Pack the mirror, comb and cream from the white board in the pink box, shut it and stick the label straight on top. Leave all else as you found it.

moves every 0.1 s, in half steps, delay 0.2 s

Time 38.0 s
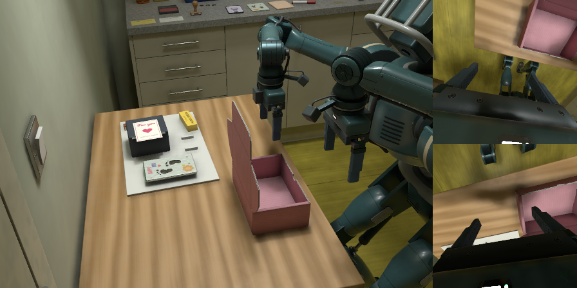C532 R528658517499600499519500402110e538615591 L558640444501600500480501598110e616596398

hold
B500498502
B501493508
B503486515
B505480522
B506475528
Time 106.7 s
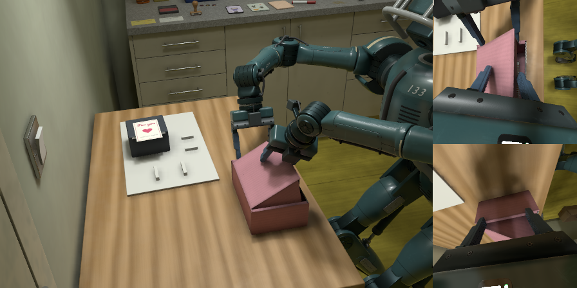C532 R517673505507591459598500518085e546633594 L528667486468583546593536500057e604614414

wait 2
L500508500
L502510499499500496503
L509510502
L515510502499500498505
L522510504499502498500
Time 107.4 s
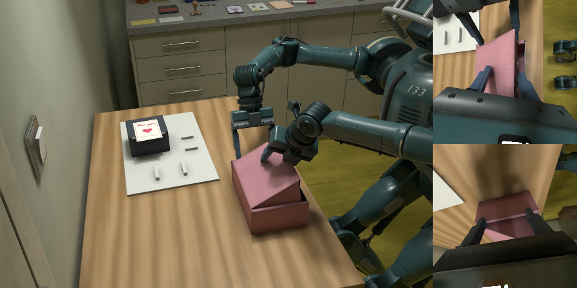C532 R517673505507591459598500518085e546633594 L529668486469583546594535500061e604614414

L526512505499502498503
L524516506
L522522506
L516524504
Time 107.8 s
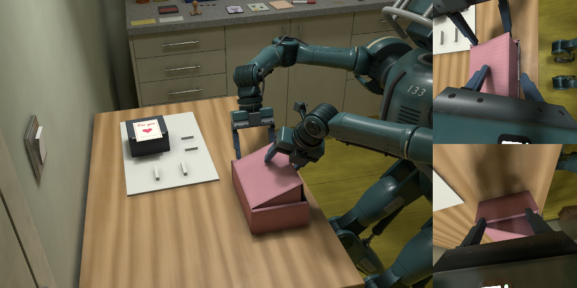C532 R517673505507591459598500518085e546633594 L533669487469583546593535500069e606614412

L511526503e500498500
L507528502
L502526501
L500522500
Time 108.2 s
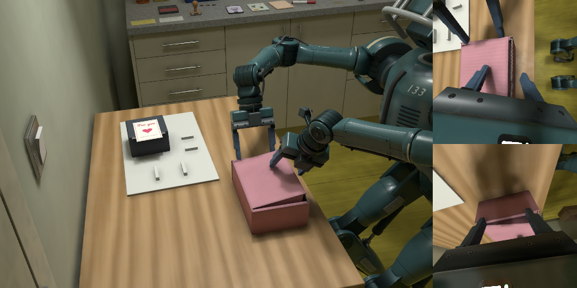C532 R517673505507591459598500518085e546633594 L536674488469583546594535500069e607614411

L500516500
hold
hold
hold
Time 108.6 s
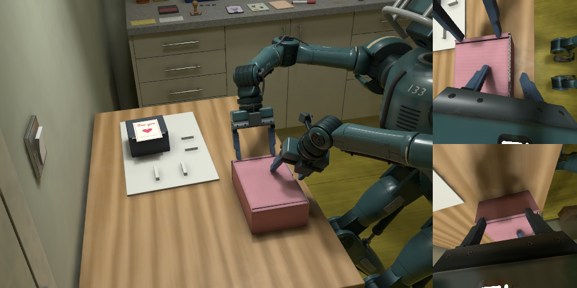C532 R517673505507591459598500518085e546633594 L536677488469583546594535499069e606615411

R501510502 L500496500
R499502504 L500486500
R501484510 L502470501
R505464517 L507456502
R521448525 L524448506
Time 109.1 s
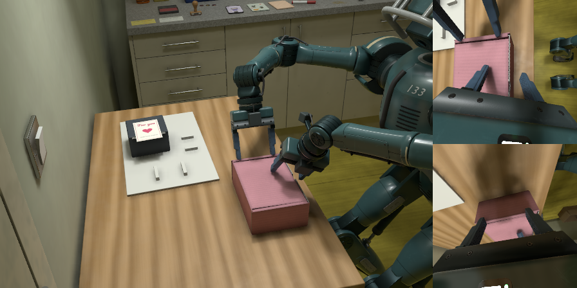C532 R517673505507591459598500518085e546633594 L536676488470584546594534499068e607615411

R541444528 L544446509
R557448526e515468540 L559452513
R562458521e516468537 L564462514
R551474513e511482524 L553474511
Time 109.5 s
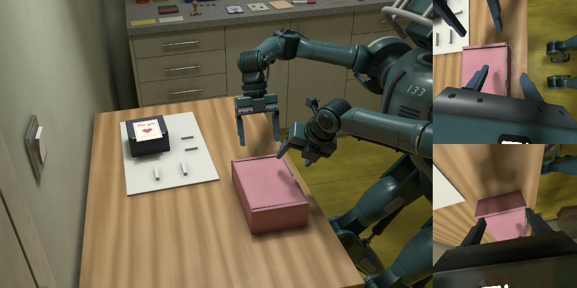C532 R522663510507591460598500518085e547628600 L542665489470584546594535499068e611611410

R535484507 L535484507
R518492504 L518494504
hold
hold
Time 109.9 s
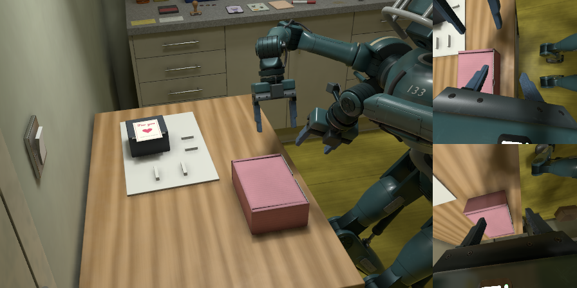C532 R533656514507591460598500518085e550623605 L553659491469583546594535500068e618609408

hold
hold
hold
B504498493
B509495479
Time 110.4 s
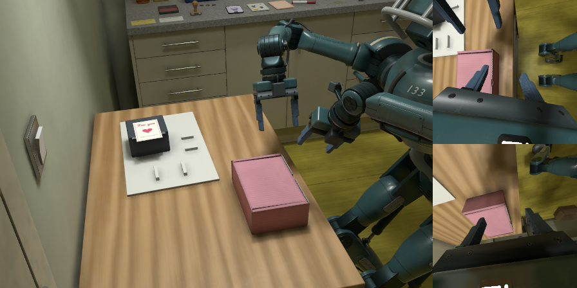C532 R534656514507591460598500518085e550623606 L553659491470584546594534499068e618609408

B516492464
B521489452
B525487442
B528485434
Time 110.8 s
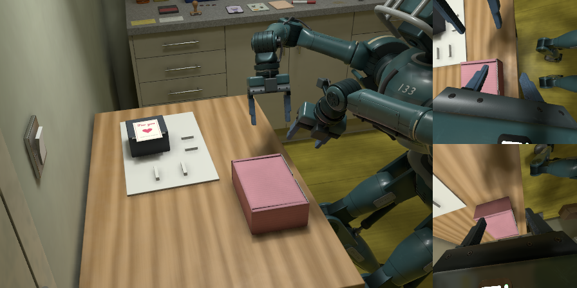C532 R528656524504591460599500510085e551623612 L545659500473584548594535492068e607609411

B531484429
B531483427
B530483429
L502500499 B528484434
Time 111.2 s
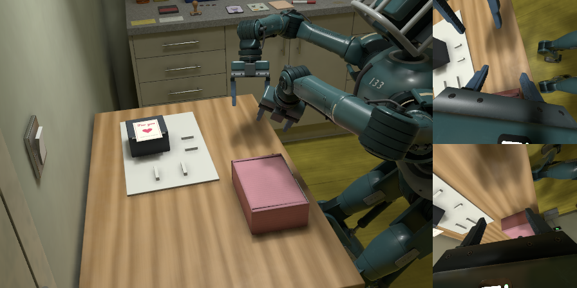C532 R515656553496591460599500490085e555623633 L527659526484584552590534473068e572609425

B525487442
B520490452
B515492465
B509495479
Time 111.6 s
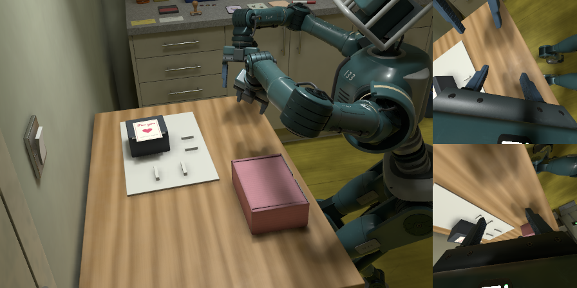C532 R509656582488591461596500471085e564623654 L516659553494584554583534457068e539609447

hold
hold
L489498491503502503462 B500500500
L471498483505504509500
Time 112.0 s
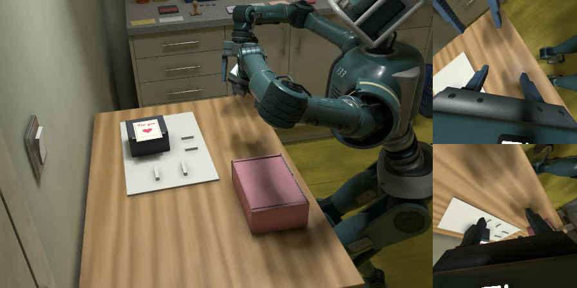C532 R508656590486591462594500466085e569623662 L514659561497584555581534452068e528609457

L446496469510508516500
L427492453515512523500
L408488442519514530500
L396486437520516534500
